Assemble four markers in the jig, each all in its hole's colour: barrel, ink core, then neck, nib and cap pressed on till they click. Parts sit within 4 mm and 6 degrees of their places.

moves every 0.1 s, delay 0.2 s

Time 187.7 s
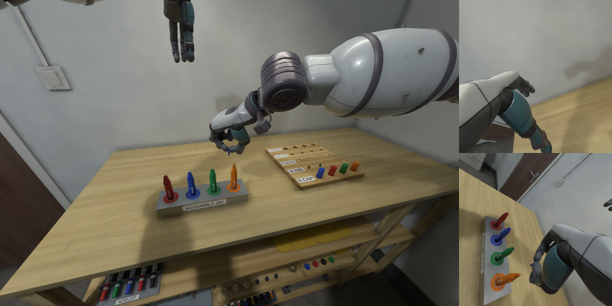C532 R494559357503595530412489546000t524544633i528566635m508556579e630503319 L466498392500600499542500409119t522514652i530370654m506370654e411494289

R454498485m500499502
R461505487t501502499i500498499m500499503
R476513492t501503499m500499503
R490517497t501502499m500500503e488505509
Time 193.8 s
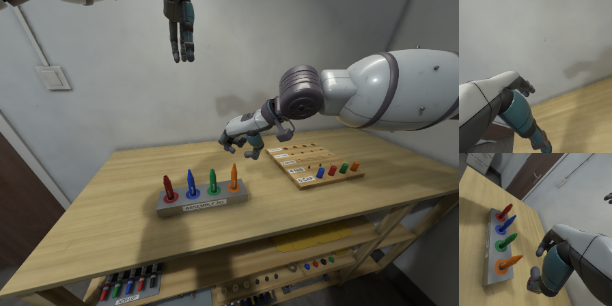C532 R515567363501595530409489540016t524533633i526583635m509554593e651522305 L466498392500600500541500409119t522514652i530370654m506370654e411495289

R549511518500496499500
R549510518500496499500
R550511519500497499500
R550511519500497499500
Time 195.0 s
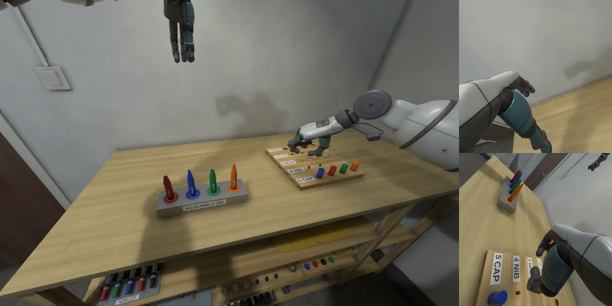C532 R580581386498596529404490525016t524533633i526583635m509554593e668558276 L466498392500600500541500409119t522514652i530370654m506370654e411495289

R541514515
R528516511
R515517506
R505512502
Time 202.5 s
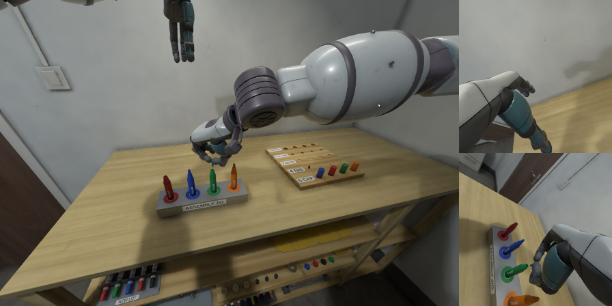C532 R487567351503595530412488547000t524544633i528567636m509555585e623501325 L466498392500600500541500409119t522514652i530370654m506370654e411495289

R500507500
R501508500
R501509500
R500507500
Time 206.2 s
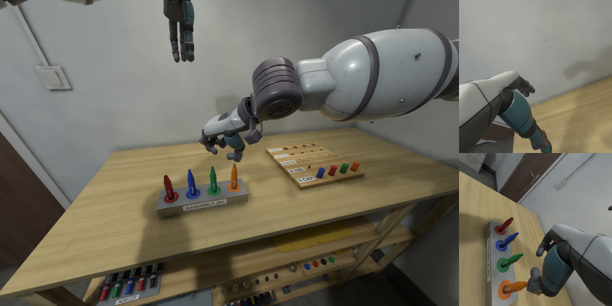C532 R500564356502595530412488545017t524532633i526584635m509555591e640510314 L466498392500600500541500409119t522514652i530370654m506370654e411495289

R550513520499496499500m500500501
R551513520500495499500
R550512520500495499500
R550513520500495499500
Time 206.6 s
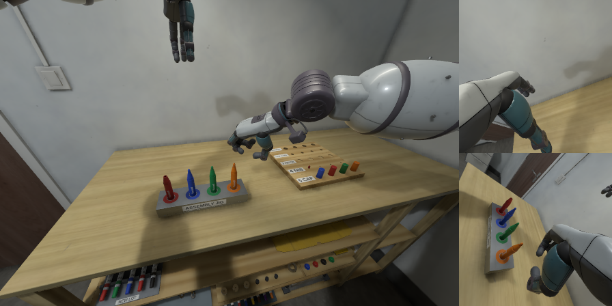C532 R522569365501595530409489540016t524533633i526584635m509554593e655529301 L466498392500600500541500409119t522514652i530370654m506370654e411495289

R550512520500495499500
R550513520499495498500
R550513520499496498500
R550512521500496499500
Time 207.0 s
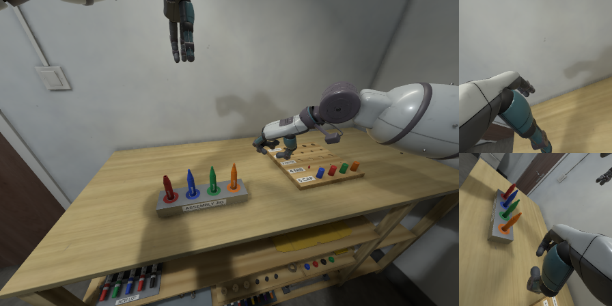C532 R544574373499596530406489532016t524533633i526584635m509554593e663544288 L466498392500600500541500409119t522514652i530370654m506370654e410495289

R551512521500496499500e507518482
R551513520500497498500e506513484
R549513520500498498500
R547514519500498499500
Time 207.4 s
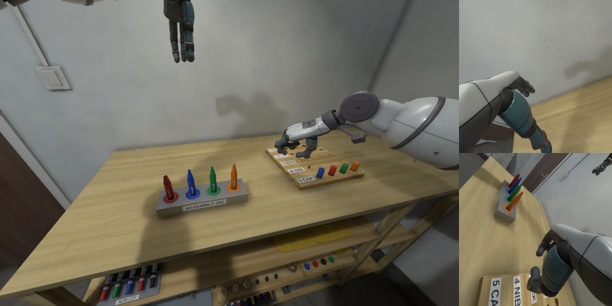C532 R566580382498596529404490526016t524533633i526584635m509554593e667554280 L466498392500600500541500409119t522514652i530370654m506370654e410495289

R542516517
R529518511
R515517506
R505512503
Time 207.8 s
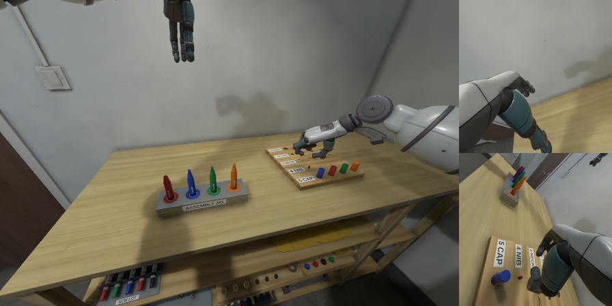C532 R585586389498596529403491524016t524533633i526584635m509554593e668558276 L466498392500600500541500409119t522514652i530370654m506370654e410495289

R501507501
R499503500
hold
hold
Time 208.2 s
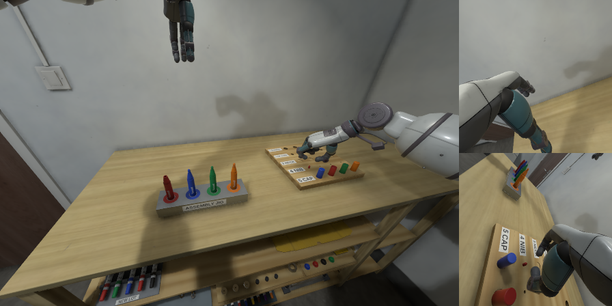C532 R588591390499596529403491524016t524533633i526584635m509554593e668559275 L466498392500600500542500409119t522514652i530370654m506370654e411494289

hold
hold
R500502499t500503500i500497500
R499505497t500505500i500496500
R499508496i500496500
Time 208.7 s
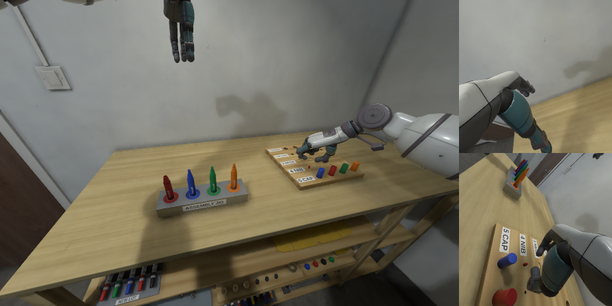C532 R588592390499596529403492524014t524534633i526582635m509554593e668559275 L466498392500600500541500409119t522514652i530370654m506370654e411495289

R499511497i500496500
R499513497i501496500
R499513498t500501500i501496500
R499510499t500502500i501496500
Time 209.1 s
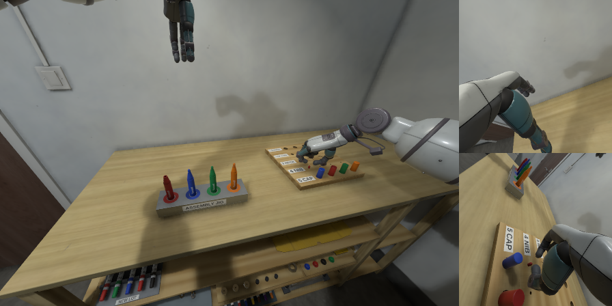C532 R587596389499596529403492524008t524538633i526578635m509554593e668561273 L466498392500600500541500409119t522514652i530370654m506370654e411495289

R500506500t500503500i500496500
R500503500t500504500i500496501
R500502500t500504500i500496501
Rt500504500i501495500
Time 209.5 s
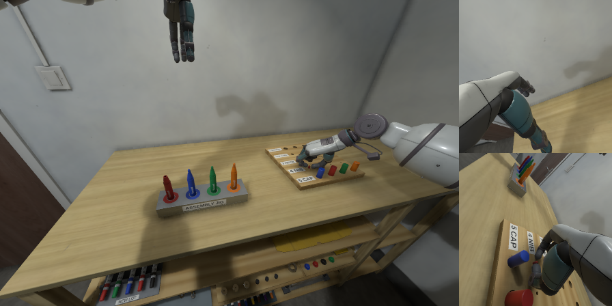C532 R587599389499596529403492524001t524541633i527572636m509554593e668561273 L466498392500600500541500409119t522514652i530370654m506370654e411495289

Rt500504500i501495500
Rt500504500i501495500
Rt500500499i500499499
Rt500502498i500498498m500500497
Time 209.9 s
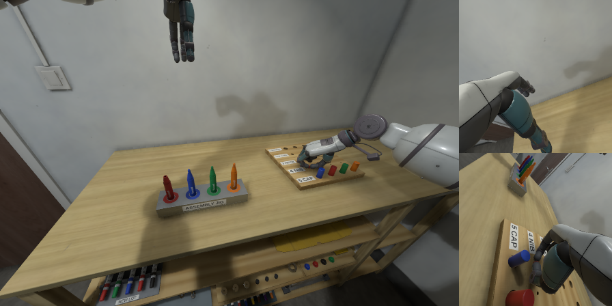C532 R587599389499596529403491524000t524544634i528568636m509554593e668561273 L466498392500600500541500409119t522514652i530370654m506370654e411495289

Rt500503497i500497497m500499496
Rt501503498m500499496
Rt501504499i501496499m500500496
R500499500m500500496
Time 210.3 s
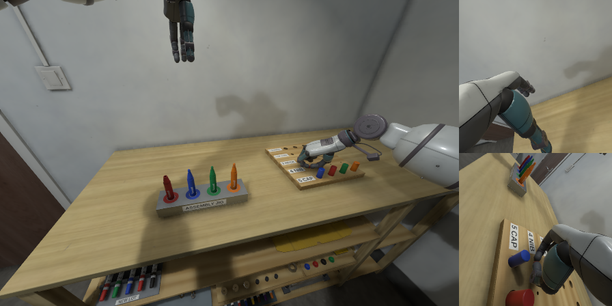C532 R587599389499596529403492524000t524544632i528567635m509553589e668561273 L466498392500600500541500409119t522514652i530370654m506370654e411494289

R500494500m500500496
R499486500m500500496e500495502
R496475499t500502499i500498499m500500497e500491504
R490467496m500501499
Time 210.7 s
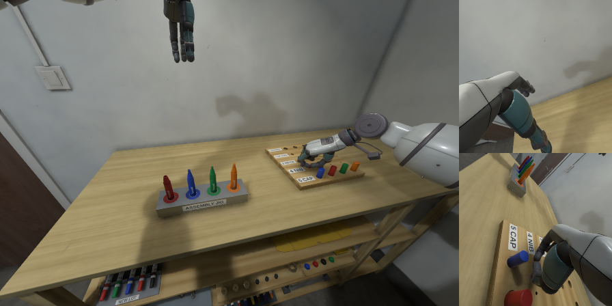C532 R587596389499596529403491524000t524545633i528567636m509554584e668560273 L466498392500600500541500409119t522514652i530370654m506370654e411495289

R476468492m500501501
R461473488500501500500
R452480485500502500500
R449485484
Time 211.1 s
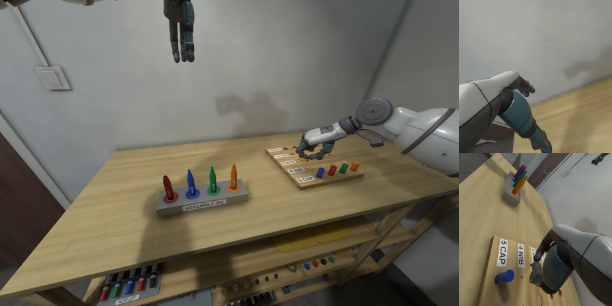C532 R577583385499596529403491525000t524544633i528567636m509555584e667556277 L466498392500600500541500409119t522514652i530370654m506370654e411495289

R449487483500502501500
R449486483500503501500
R449486483500503501500t501503499m500500501
R448486483500503501500i501497498m500500499
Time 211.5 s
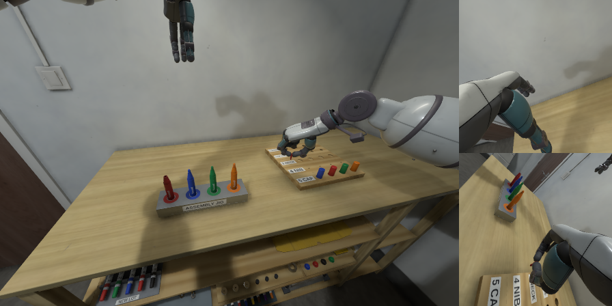C532 R555577378500596529405492529000t524544633i528567636m509555584e665547286 L466498392500600499542500409119t522514652i530370654m506370654e411495289

R448487483500503501500t501504499
R449487483500503501500i501496498m500500497
R449486484500504502500t500504498i500496498m500501497e478467529
R449486484501504502500t500505498m500501497
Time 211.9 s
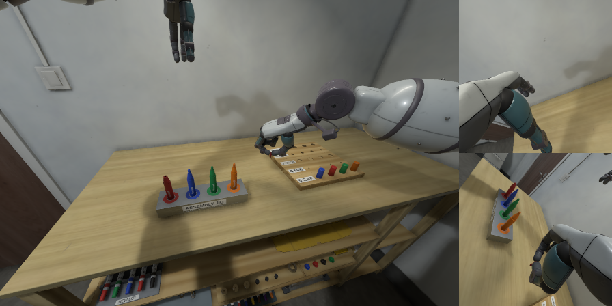C532 R533571371501596529406491533000t524545633i528567635m509555582e658532298 L466498392500600499542500409119t522514652i530370654m506370654e411494289

R449487483501503501500
R449486483501503501500
R449486483500504501500
R449486484500504501500e458462528
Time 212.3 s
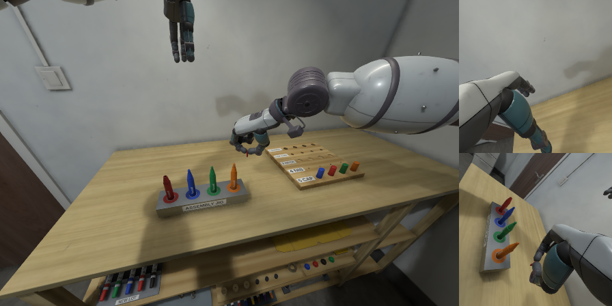C532 R510565364502595530408490538000t524545633i528567636m509556580e644515311 L466498392500600499541500409119t522514652i530370654m506370654e411495289

R449486484500503501500e455464526
R449487484500503501500e452465524
R449487483501503501500e450465521
R448487483501502501500e448467518
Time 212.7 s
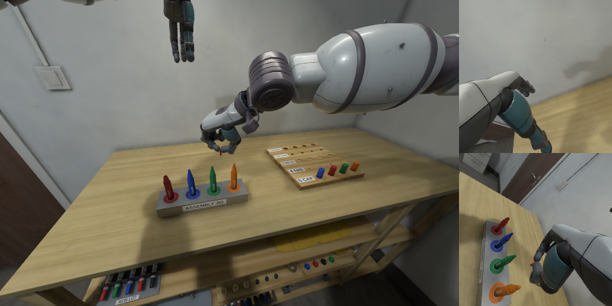C532 R485559356503596529411489544000t524545633i528567636m509556580e625499322 L466498392500600499542500409119t522514652i530370654m506370654e411495289

R448488483500502501500t501504498m500500499e446470515
R449492484t501503499m500499500e446475513
R455503486t501502499i500498499m500499502e450484513
R463513488m500499504e458493513
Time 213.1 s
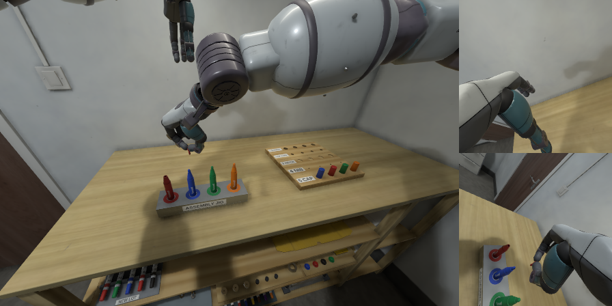C532 R463554349503596529412489546000t524545633i528567636m509555579e601485330 L466498392500600499542500409119t522514652i530370654m506370654e411494289

R478519493t501503499i501497499
R491521497
R499516499501501501500
R501508500m500500501
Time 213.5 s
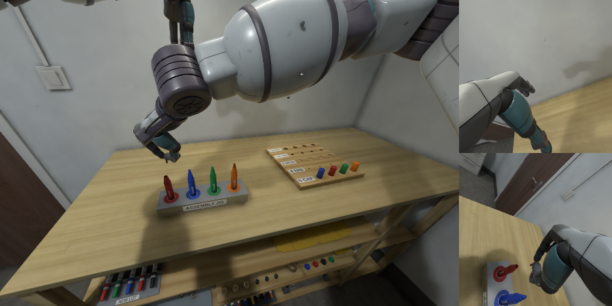C532 R454562346503596529412489546000t524545633i528567636m509555583e588484334 L466498392500600500542500409119t522514652i530370654m506370654e411495289

R501503500500500500500
Rm500500502
hold
hold
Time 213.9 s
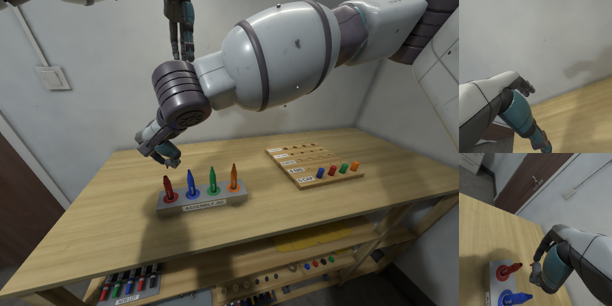C532 R454564346503595530412488547000t524545633i528567636m509555584e587485335 L466498392500600500541500409119t522514652i530370654m506370654e411495289

hold
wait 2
R499502497
R498504495
R497506493
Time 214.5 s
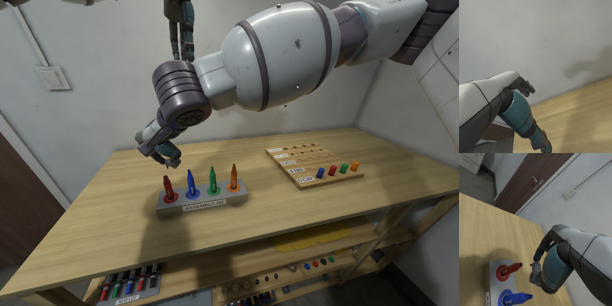C532 R454564346503595530412488547000t524545633i528567636m509555585e587485335 L466498392500600500541500409119t522514652i530370654m506370654e411495289

R496507493
R497507494
R499506497
R500506499
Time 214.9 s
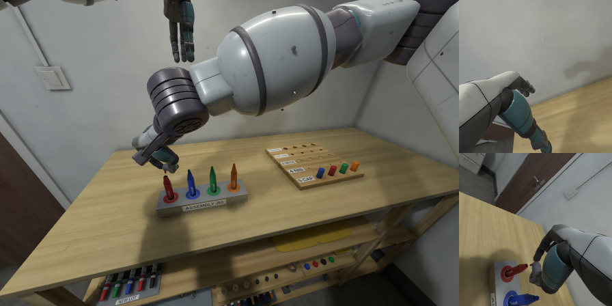C532 R453567343503595530412488547000t524545633i528567636m509555585e584485336 L466498392500600500541500409119t522514652i530370654m506370654e411495289

R500506500
R500508500
R500509500
R500508500
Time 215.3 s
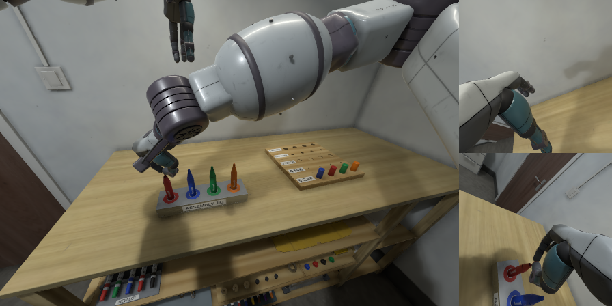C532 R453570343503595530412488547000t524545633i528567636m509555585e583486337 L466498392500600500541500409119t522514652i530370654m506370654e411495289

R500505500
R500503500
hold
hold
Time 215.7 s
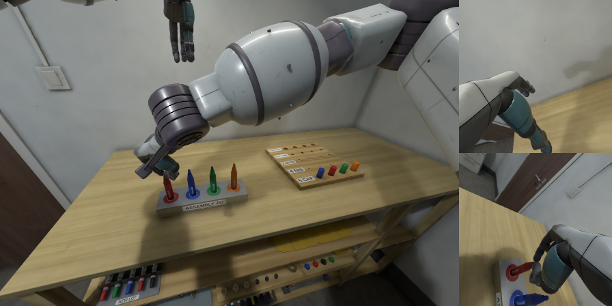C532 R453572343503595530412488547000t524545633i528567636m509555585e583487337 L466498392500600500541500409119t522514652i530370654m506370654e411495289

Ri500497498m500500499
Rt501505498i500495497
Rt502509496i501491495m500500498
Rt503514493i503487492m500500498
R500504501t503515492i503486491m500501497e500506503
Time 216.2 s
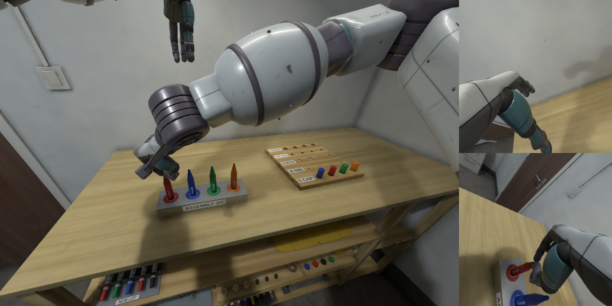C532 R453572343503595530412488547000t524545633i528567635m509555584e583487337 L466498392500600500541500409119t522514652i530370654m506370654e411495289

R500506501m500501497
R500507501i503486492m500501497
R500508500
Re500508504
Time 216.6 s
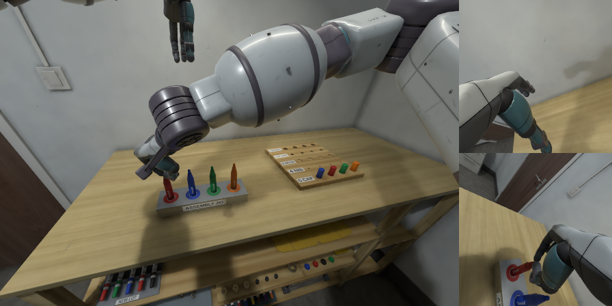C532 R453573343503595530412488547000t524545633i528567635m509556581e582489338 L466498392500600500541500409119t522514652i530370654m506370654e410495289

R501509501e501512506
Re501511505
hold
hold
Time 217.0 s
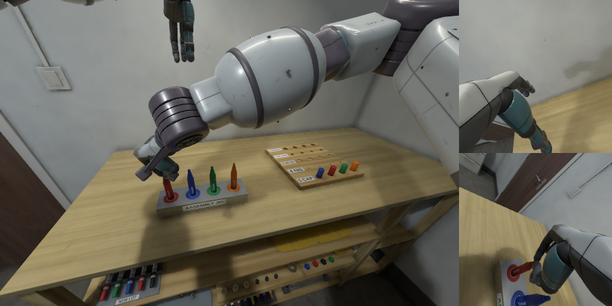C532 R452573343502595530412487547000t524545632i528567635m509556579e583491339 L466498392500600500541500409119t522514652i530370654m506370654e410495289

hold
hold
hold
hold
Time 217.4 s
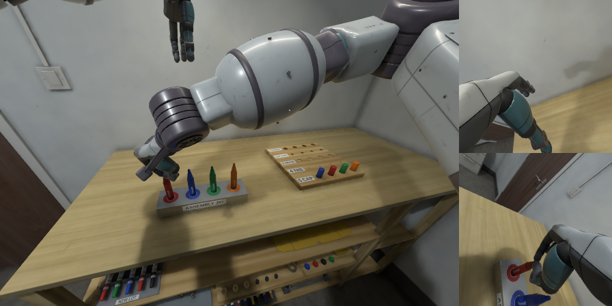C532 R453573343502595530412488547000t524545632i528567635m509556579e583491339 L466498392500600500541500409119t522514652i530370654m506370654e411495289

hold
hold
hold
hold
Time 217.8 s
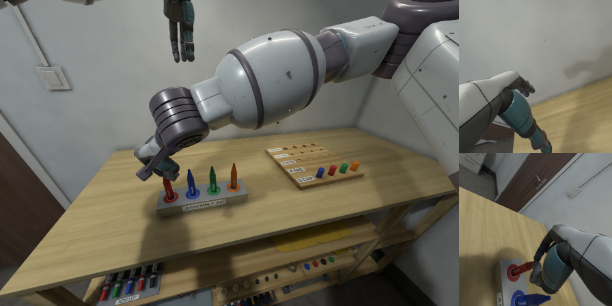C532 R452573343502595530412487547000t524545632i528567635m509556579e583491339 L466498392500600500541500409119t522514652i530370654m506370654e410495289

hold
hold
hold
hold
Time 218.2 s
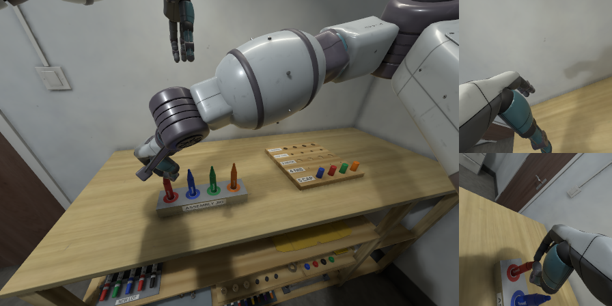C532 R452573343502595530412487547000t524545632i528567635m509556579e583491339 L466498392500600500541500409119t522514652i530370654m506370654e411495289

hold
hold
hold
hold
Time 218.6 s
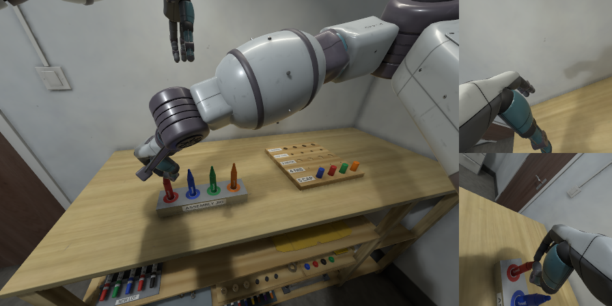C532 R452573343502595530412487547000t524545632i528567635m509556579e583491339 L466498392500600500541500409119t522514652i530370654m506370654e411495289

hold
hold
hold
hold
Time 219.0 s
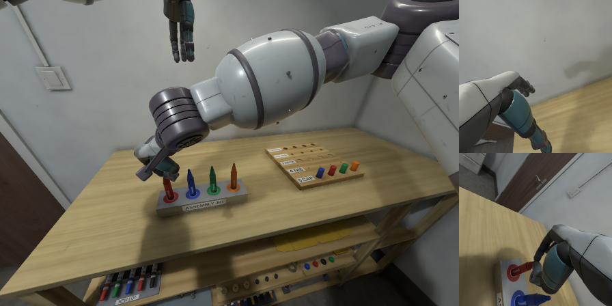C532 R452573343502595530412487547000t524545632i528567635m509556579e583491339 L466498392500600500541500409119t522514652i530370654m506370654e411495289

hold
hold
hold
hold
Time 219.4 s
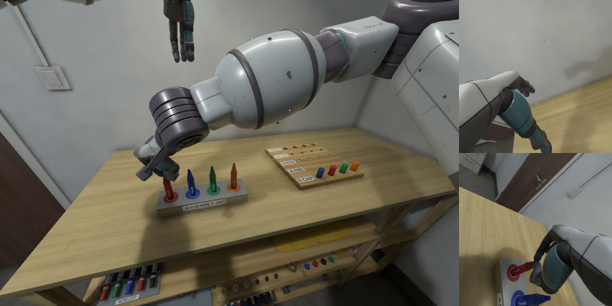C532 R452573343502595530412487547000t524545632i528567635m509556579e583491339 L466498392500600500541500409119t522514652i530370654m506370654e411495289

hold
hold
R500503501t502512495i502489494m500500499
R500499501t501504498i501496498m500500499
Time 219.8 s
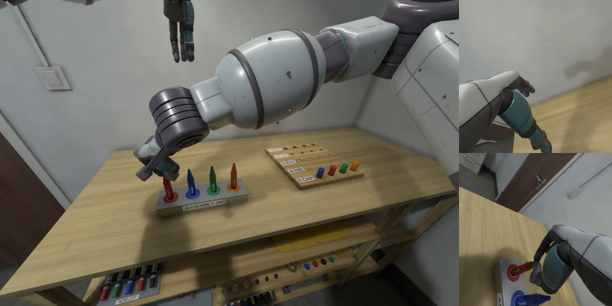C532 R453573343503595530412488547000t524545632i528567635m509556579e583491339 L466498392500600500541500409119t522514652i530370654m506370654e411495289

R500498501t500499500i500501500m500500501
Rm500500501
Rt500499500i500501500
R501499500t500499500i500501500
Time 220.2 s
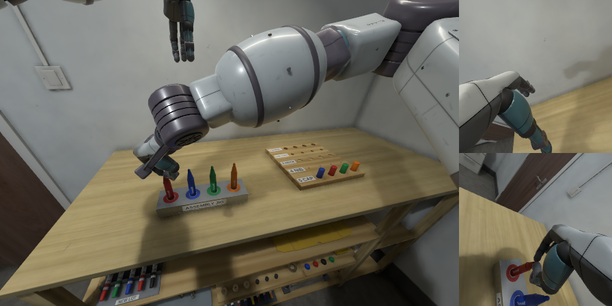C532 R453572343503595530412488547000t524544633i528568635m509556580e583490339 L466498392500600500542500409119t522514652i530370654m506370654e411494289

R500494500t500497500i499503500
R501487501t501493500i499509500m500499504
R504478501t500490500i498512500m500498508
R510471503t500489501i498512500m500498509
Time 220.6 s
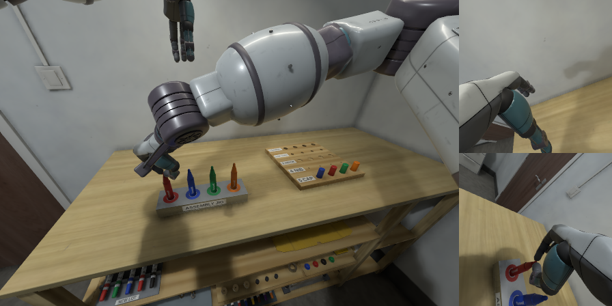C532 R453569343503595530412488547003t524540633i527572635m509556581e584489338 L466498392500600500541500409119t522514652i530370654m506370654e411494289

R525474506t500489501i499511500m500500507e533497488
R539484509499500500500t500490502i499509500m500501505e548509488
R549496512t500495500e556517486
R552503513498500500500t500499499e557523484
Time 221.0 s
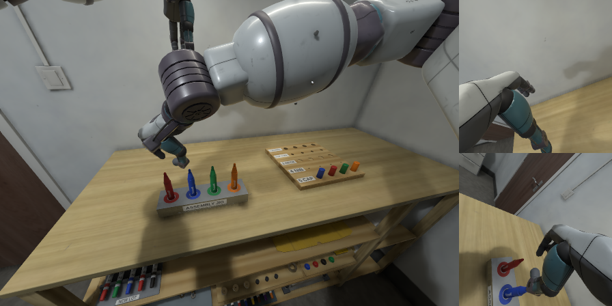C532 R463559345503595530412488547024t524526634i525587635m509554591e598488333 L466498392500600500542500409119t522514652i530370654m506370654e411495289

R552506513498500500500t500502499m500500501
R551507512497500500500
R551507512497501500500
R552507513497501500500e550535474
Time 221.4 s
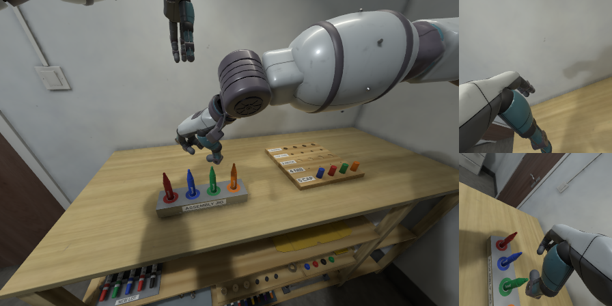C532 R485561350502596527412489547025t524526633i525590635m509555592e623499324 L466498392500600500541500409119t522514652i530370654m506370654e411495289

R552507514497500500500e548538472
R552507514497500499500e543538471
R551506513497500499500
R551507513496501500500
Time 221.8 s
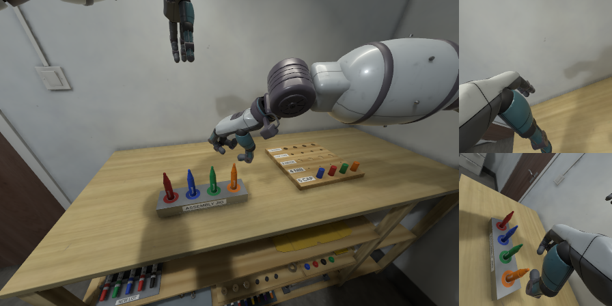C532 R511565357502597523413490548025t524527633i525590635m509555593e644515312 L466498392500600500541500409119t522514652i530370654m506370654e410494289

R551507513496501500500
R552507513496500499500
R552506514496500499500
R551507513496501500500
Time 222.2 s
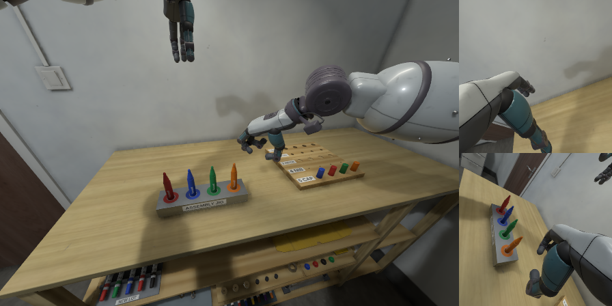C532 R531567361501598518413492548025t524527633i525590635m509555593e658532297 L466498392500600500541500409119t522514652i530370654m506370654e411495289

R551507513496501500500
R552506514496501499500
R552506514496501499500e511524476
R552506514497500499500
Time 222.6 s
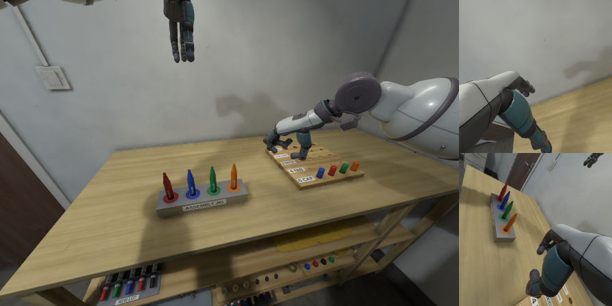C532 R553570367500599512413494549025t524527633i525590635m509555593e665548285 L466498392500600500541500409119t522514652i530370654m506370654e411495289

R552507514497500499500
R551507514496501499500
R551507514496501499500
R552506514497501499500e504510487
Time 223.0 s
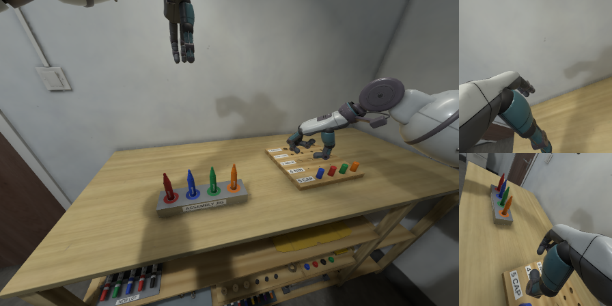C532 R579574373500600506413497550025t524527633i525590635m509555593e668558276 L466499392500600500541500409119t522514652i530370654m506370654e410495289

R552506514497501499500
R552506513497500499500
R552506514498500499500
R552507514498500499500
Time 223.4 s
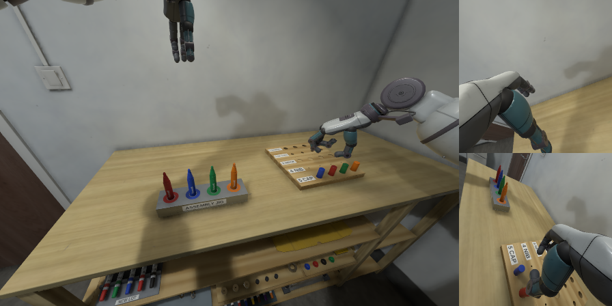C532 R601576378499600502413498550025t524527633i525590635m509555593e669562271 L466498392500600500541500409119t522514652i530370654m506370654e411494289

R552506514
R551506513499501499500
R548508512499501499500e500497501
R543511512e501493500
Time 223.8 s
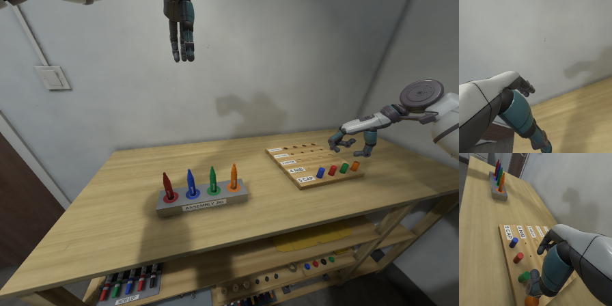C532 R624580383499600500414499550025t524527633i525590635m509555593e669564270 L466498392500600500541500409119t522514652i530370654m506370654e411494289

R529514508e500498501
R514515504e500502499
R505511503
R501506501
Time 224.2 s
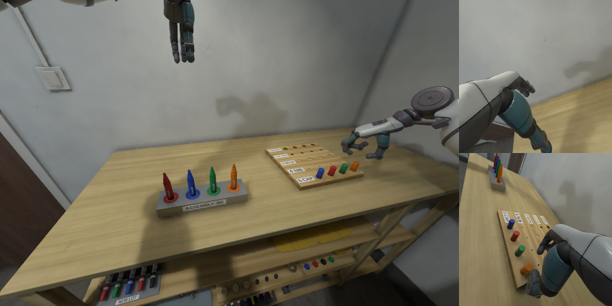C532 R634586386499600500414499550025t524527633i525590635m509555593e669564270 L466498392500600500541500409119t522514652i530370654m506370654e410495289

R499502500
hold
hold
hold
